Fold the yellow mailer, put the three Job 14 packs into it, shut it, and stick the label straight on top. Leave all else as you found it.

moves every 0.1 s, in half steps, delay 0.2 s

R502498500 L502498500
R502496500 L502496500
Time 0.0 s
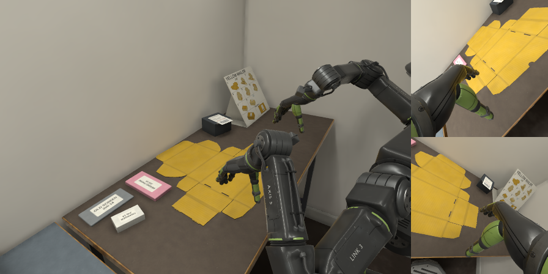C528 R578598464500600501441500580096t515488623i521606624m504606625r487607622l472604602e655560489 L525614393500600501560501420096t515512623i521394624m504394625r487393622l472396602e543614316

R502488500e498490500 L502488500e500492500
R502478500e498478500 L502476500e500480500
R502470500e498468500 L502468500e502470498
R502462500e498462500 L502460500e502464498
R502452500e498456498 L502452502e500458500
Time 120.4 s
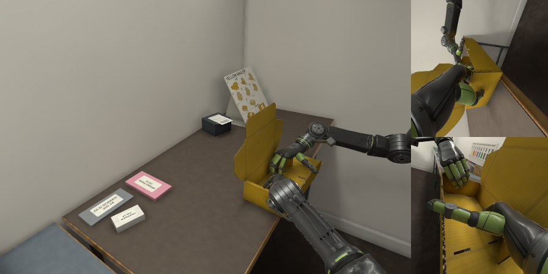C528 R573643444473589464410464476044t618514563i521566626m504581625r488581621l466558608e677618446 L548634403461577551425505434003t515458622i521440624m504440623r488440621l472446607e567590293

Ll505506496
Ll507507497
hold
Lt502487493i500499499m500492499r500494500l504500501
Lt499510500i500492499m500491498
L504526503t499515499i499492499m501491498l503501501
Lt499518500i499492499m500493500l504504500
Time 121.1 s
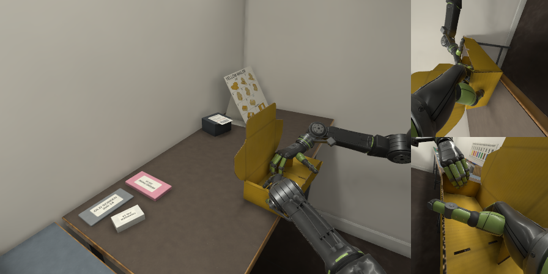C528 R573643443473589464410463476044t618514562i521566626m504581625r488581621l466558608e677618446 L548634403461577551425505435007t514458621i521437624m504435622r488436621l471446607e567590293

Lt500512500i500495499m500499501l505506498
Lt500497501i501499500m499502501l504507496
Lt501490501i501504501m500503501l504505497
Lt501489501i501508502l504504497
Lt501493500i501508501l505504497
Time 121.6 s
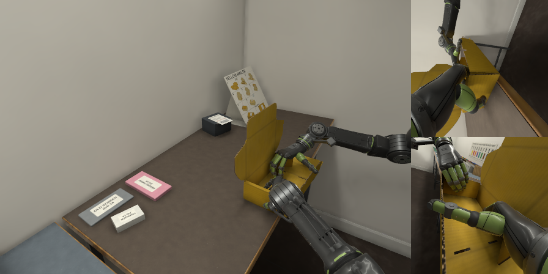C528 R573643444473589464410463476044t618514562i521566626m504581625r488581621l467558608e677618446 L549636404462578550424505435028t514472622i521428623m504432622r488434621l472448608e567591295

Lt501494499i500508501l505503497
Lt501490497i499510499l506504496
Lt502486495i498508498l505506496
Lt502485493i498504497l504507497
Lt503485493i499494499l503509498
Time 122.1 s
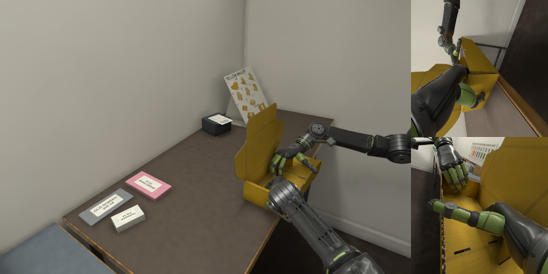C528 R573643444473589464410463476044t618514562i521566626m504581625r488581621l467558608e677619445 L549637404462578550424504435013t514464622i522439625m504432622r488434621l474446606e567591295

Li499492499l502508499
L498500498499498496500t501497500i501493502m500500503r500501500l498493502
L496500501490498486500t500509503i501494502
L495500505479496478500i501494502m500501502
L494500509476496475500t500506502i500498500m500499500l500492500
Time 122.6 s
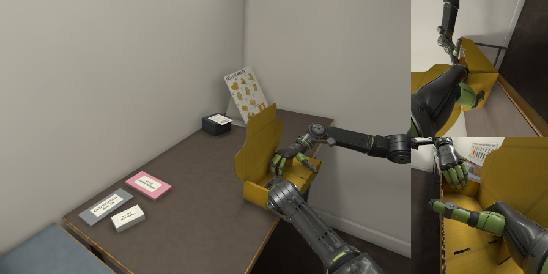C528 R573643444473589464410463476044t618514562i521566626m504581625r488581621l467558608e677618445 L549637403463579548424504435014t515461621i520432624m504432624r488434621l473442609e567590296

L492498509474496475500t501491498i500505499m500501499l500494500
R502520498 L492498509474498475500t502480494i500511498m500504499
R505520497 L494498509474498475500t503472488i499516496m500507497l500499500e490474557
R505522495 L494498509474496475500t502478490m500506498l500501500
R507522495 L498496512476498475500t502485494i500507498m500503499r500501500
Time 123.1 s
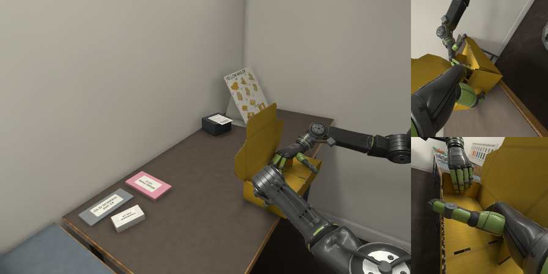C528 R573643444473589464410463476044t618514562i521566626m504581625r488581621l467558608e677618445 L548637404482595527427506431012t516460622i521433624m504434624r488435621l472433609e563585310

R507522493 L500494512476498475500t501492498i500503500m500500501
R507522493 L502494513478498478500t501496499i500501500m500498501
L504496511484500485500t500500501i500499500m500498501
L505498507495500495500t500501501i500497501m500497501
R505522495 Lt500502501i500496501
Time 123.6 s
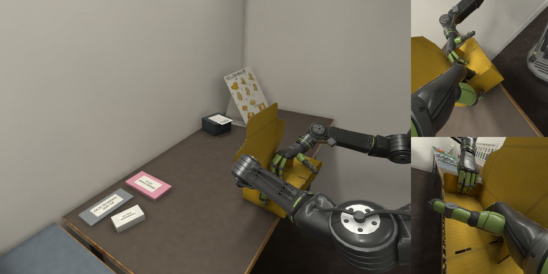C528 R574643443473589464410464477043t618515562i521566626m504581625r488581621l466558608e678619445 L547637405504600505431507428007t516459622i521437624m504436624r488436621l473434609e564580326

Lt500501500i500497501m500498501
Lt500501500i500498500
Lt500501500
Lt500501500m500499500
Li500499500
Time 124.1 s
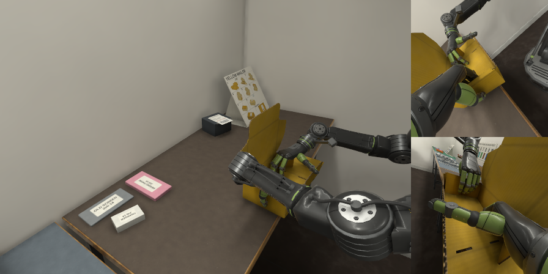C528 R574643443473589464410464477043t618516563i521566626m504581625r488581621l466558608e678619445 L548637406505600504430507428017t515464624i521432625m504433625r488435621l473434609e564580326

Ll500499500
R503522496
R500520498 Lt500497500i500501500m500501500
R498520500 Lt500495499i500503500m500502500
R498520500
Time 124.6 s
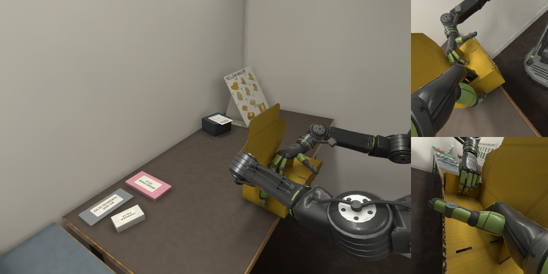C528 R574643443473589464410464477043t618516562i521566626m504581625r488581621l466558608e678619445 L548637406505600505430507428019t515465624i521431625m504432625r488435622l473433609e564580326

R498520500 Lt500497499
Lt500498500
Lt500499500i501500500
Li500499500
Rt495500512 Lt501500500
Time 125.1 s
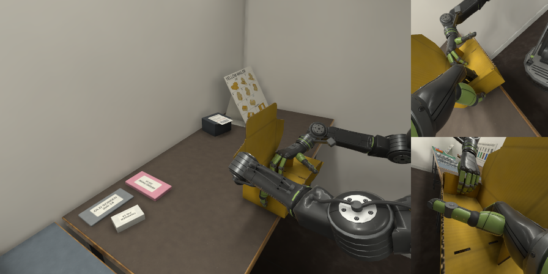C528 R573643444473589465410463477043t618515562i521566626m504581625r488581621l466558608e677618445 L548637406505600504430507428016t515464624i521433625m504433625r488435622l473433609e564580326

Rt488495522
hold
Rt488495522 Lm500499500r499500500
hold
hold
Lm500501500r501500500
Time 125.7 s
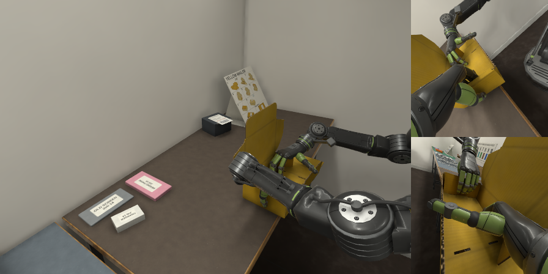C528 R573643444473589464410464477044t617514563i521566626m504581625r488581621l466558608e677618445 L548637406505600505430507428018t515465624i521432625m504432625r487435622l473433609e564580326

Lt499500500
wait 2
L497498504510500510500
L495496507519500522500m500500499
L493494507522500524500t500501500i500498500m500498500r500498500l500498500
L492494509524500525500t500503500i500496500m500496500r500496500l500496500
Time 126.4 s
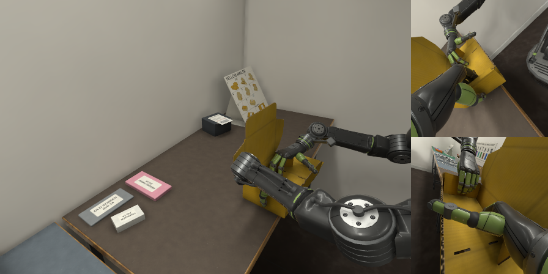C528 R573643444473589464410464477044t617514563i521566626m504581625r488581621l466558608e677618445 L547637407497599511430506429019t515466625i521432625m504433625r488434622l473433609e564581322

L494496509524500527500t500505500i500495500m500495500r500495500l500495500e496508455
L494496509524500527500r500497500l500497500
L493496507524502525500m500498500r500499500
L493498507522502524500m500502501
R502520498502500502500 L494498509522500524500
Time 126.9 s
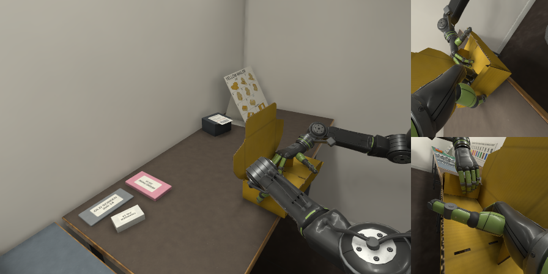C528 R573643444473589464410464477044t617514563i521566626m504581625r488581621l466558608e677619445 L544635410473591533429504430030t515471625i521425625m504427625r488430622l473429609e563585310

R502520498500500500500 L494498509524500525500m500503500
R502518498498498500500 L492498509524500527500
R505518497496498499500 L492498511524500527500
R505518497496500497500 L494498511524502527500t500499500i500502500
R502518498496500497500t491497516 L494498509520502524500
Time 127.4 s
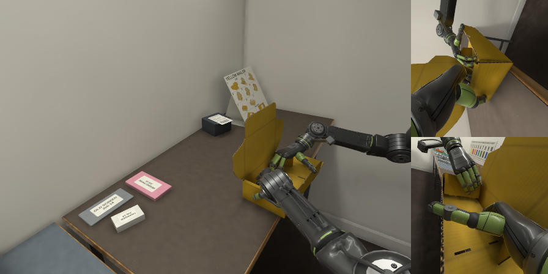C528 R573642443476589462409466478046t615513568i521566626m504581625r488581621l466558608e676618446 L541634413453572551428502430030t515472625i521425625m504430626r488430622l473429609e566590302

R502518498t491498516 L497498508514500515500t500498499
Lt500497499i500502499
Rt490498516 L500500502
Rt490498517 Lt500496499
Rt489497518 Lt499495499
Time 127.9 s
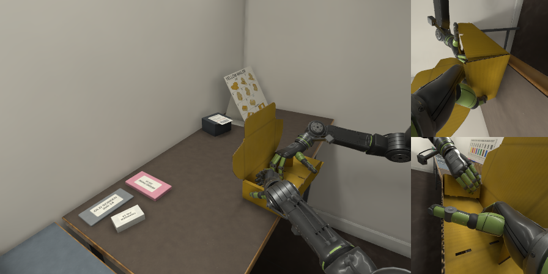C528 R574642443478589461408467479047t614511570i521566626m504581625r488581621l466558608e676618446 L540633414445560558428501431030t516473625i521426625m504430626r488430622l473429609e568593300

Lt499498499i500499500m500506499r500505500l500505500
R505518497494500497500 L500500502t499499500m500506500
R507514495492500490500 L498500500i500499501r500505500
Rt489498516 L498500500500502498500t499500500i500499501m500505500r500505500l500504500
R503518496496498499500t490498514 Lt500491498i500504500m500502499r499500500l500499500
R502518498t490498514 L496502499t502474491i500513497m500506497
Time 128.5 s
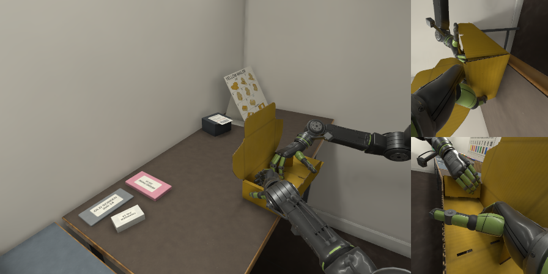C528 R574642443482589458406472480049t610509577i521566626m504581625r488581621l466558608e675617447 L540633414446561559427502431028t515473625i521424626m504436626r488437622l473435609e568593299

Rt489498514 L496502497t505460482i500521495m501510495r500498500
Rt489498515 L500500498500502500500t505461480i499519494m501512494
Rt489498515 L506498501t505466482i499514496m501514495r500502500l500503500
Rt488499516 Lt505471484m500514495r500504500l500505500
L507496505502502498500i500510497r500504500
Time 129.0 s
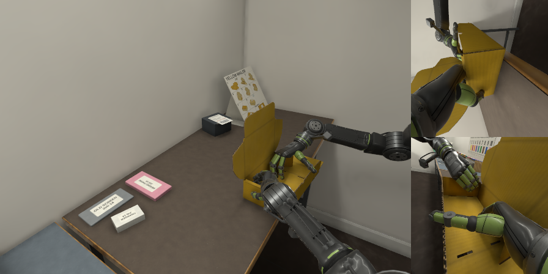C528 R574641443483589457406472480052t609506578i521566626m504581625r488581621l466558608e675617448 L538634412446561559427501432003t515458621i520439622m504440623r488435622l473433609e568594299

Rt487499517 Lt505469483i500511497m500515494r500504500l500504500
L506498503500502498500t505468482i500511496r500503500
Lt506467482i500512496m502516493r500503500l500503500
hold
L505496505t506467481r501507497
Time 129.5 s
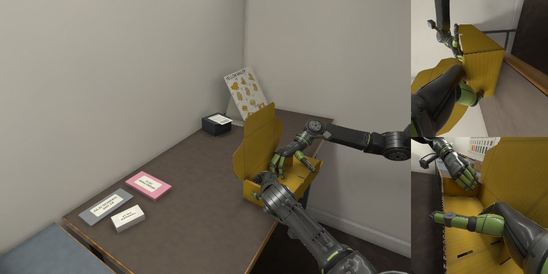C528 R574641443483588456406472480052t609507579i521566626m504581625r488581621l466558608e675617448 L538634412448561560426502433003t515459622i520440623m503441625r487440622l473439609e569594299

L505498505
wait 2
L504506503t504473486i499508497m500512495r500504499
L502512500t503479490i499505498m500510495r500503499
L502520500t503483493i500502499m500509496
L502526500t503486495i500501500
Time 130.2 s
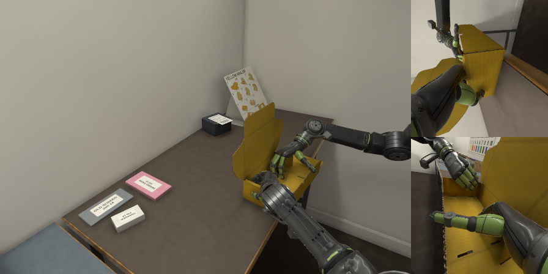C528 R574641443483588456406472480051t608507579i521566626m504581625r488581621l466558608e674617448 L538634412447560560426503433003t515459622i520440624m504441625r487441622l473440609e569594299

L502534500t503488496i501500500
Rt487498516 L502538500t503488495i500502499m500506498r500503499
L500536500t503488495i500501499r500502499
Rt487497516 Lt503488496i500501500
L500532500500502502500t504489496m500505498
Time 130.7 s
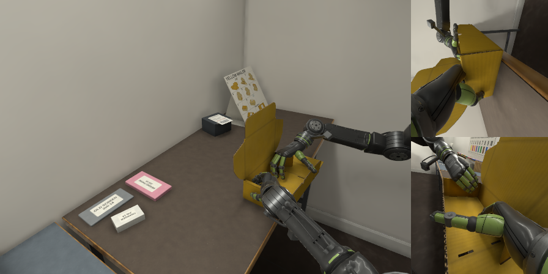C528 R575641442483588456406472480051t608508580i521566626m504581625r488581621l466558608e674617448 L538635413448561560426504432005t513461623i521439623m504441625r487442621l473440609e569595300

Le506510499
Lt504489497i499500500
Lr501501500
L500530500t503492498i500499500m501504499
L500524500t501497499i501500500m500501500r500501500
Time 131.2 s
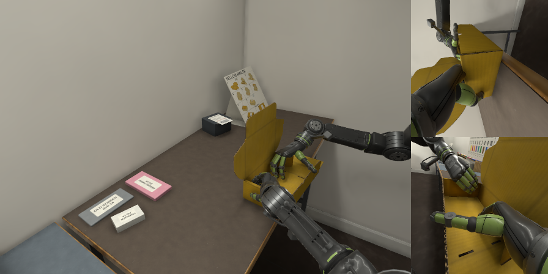C528 R575641442483588456406472480051t608507580i521566626m504581625r488581621l466558608e674617448 L539635413449562559427504432006t513461623i520439624m504441625r487441622l473440609e569594300

L500516500t500501500i501499500m500499500r499499500l500499500
L500508500t500503499i500497500m500497499r499497500l500496500
L500498500502502502500t500505499i500495500m500495499r500495500l500494500
L505480495499500496500t501521501i500482502m500484500r500484500l499484501
L510460490494498487500t502525502i500481502m500483501r500479500l499483501
